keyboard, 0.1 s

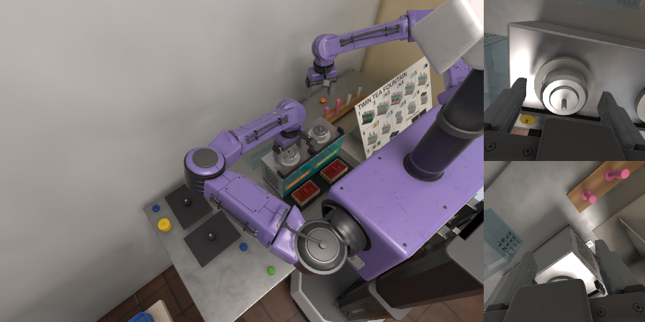R 208 761 783, 0 100 0, 99 0 13, 77. L 70 807 550, 0 100 1, 81 -1 59, 94. Base. Camera 1004, -11 83 54, 99 13 0

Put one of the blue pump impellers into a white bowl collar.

L> a6 r12 s1 x40
